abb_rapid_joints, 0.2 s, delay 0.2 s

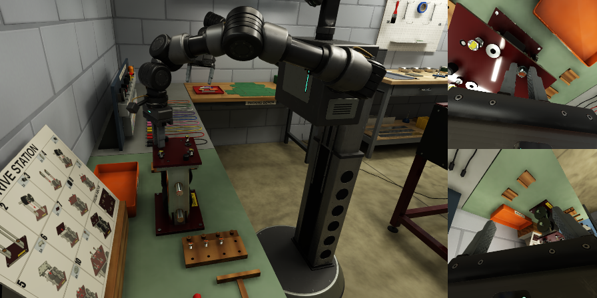R joints 119 70 -99 125 -70 19 95, 455 -334 1122, 25 40 -88, -85 53 0, 100. L joints 110 0 -132 57 -63 39 -6, 657 126 1025, 0 0 -100, 42 -91 0, 20. Torso joints 764. Camera 667 950 1394, -24 -87 -43, -97 24 4
T_ROB_R: MoveAbsJ [119.2,70.2,-99.0,125.2,-70.2,18.7,94.6], vmax, fine, tool0;
T_ROB_R: g_MoveTo 99.6;
T_ROB_L: MoveAbsJ [109.6,-0.4,-132.4,57.5,-62.9,38.6,-5.6], vmax, fine, tool0;
T_ROB_L: g_MoveTo 19.9;
Set_torso [764.3];

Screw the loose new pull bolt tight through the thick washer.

T_ROB_R: MoveAbsJ [119.2,70.1,-99.0,125.2,-70.1,18.7,94.7], vmax, fine, tool0;
T_ROB_L: MoveAbsJ [107.1,0.8,-124.8,54.4,-71.2,33.7,19.0], vmax, fine, tool0;
